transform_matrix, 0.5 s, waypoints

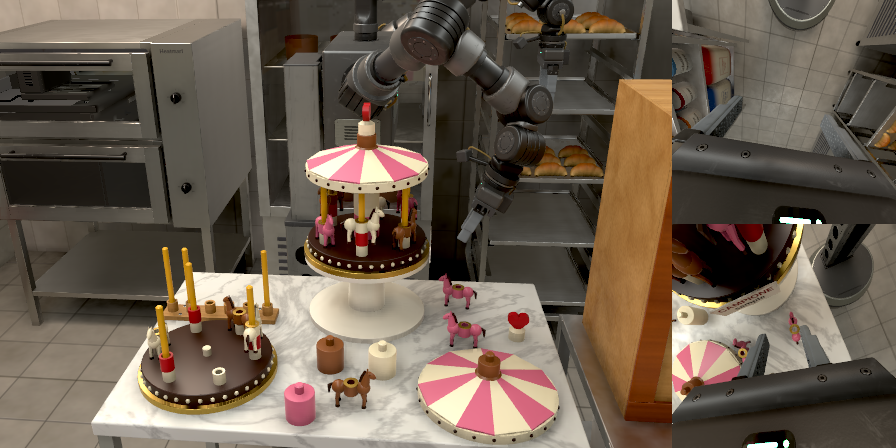R 307 -536 189, -43 8 -90, 18 98 0, 44. L 527 -26 363, 0 0 -100, 0 100 0, 110. Base. Camera 213 -1803 755, -13 91 -40, 99 13 -2
right matrix: -0.885 0.183 -0.428 0.307 0.166 0.983 0.076 -0.536 0.435 -0.004 -0.901 0.189; gripper: 0.044
left matrix: -1.000 0.000 0.000 0.527 0.000 1.000 0.001 -0.026 0.000 0.001 -1.000 0.363; gripper: 0.110
base: 0.000 0.000 0.000

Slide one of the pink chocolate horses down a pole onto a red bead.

right matrix: -0.890 0.182 -0.418 0.302 0.164 0.983 0.078 -0.521 0.425 0.001 -0.905 0.082
left matrix: -1.000 0.000 0.000 0.527 0.000 1.000 0.000 -0.025 0.000 0.000 -1.000 0.363
